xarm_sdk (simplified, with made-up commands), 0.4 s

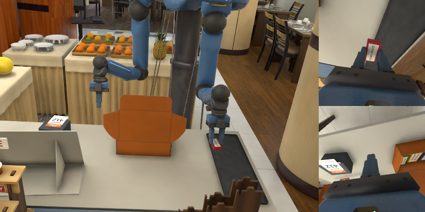R 406 -235 916, 29 18 -94, -51 86 1, 0. L 359 397 905, 14 10 -98, -61 79 -1, 34. Base. Camera 1541 719 1643, -80 -42 -44, -49 87 6
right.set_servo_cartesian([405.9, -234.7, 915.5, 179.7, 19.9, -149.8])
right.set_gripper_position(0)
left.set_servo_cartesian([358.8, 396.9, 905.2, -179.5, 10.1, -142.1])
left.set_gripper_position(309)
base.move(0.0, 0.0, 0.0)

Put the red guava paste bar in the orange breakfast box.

right.set_servo_cartesian([405.9, -234.7, 915.6, 179.6, 20.0, -149.8])
left.set_servo_cartesian([334.6, 300.3, 911.0, -179.4, 9.4, -175.6])
left.set_gripper_position(230)
base.move(0.0, 0.1, 0.0)
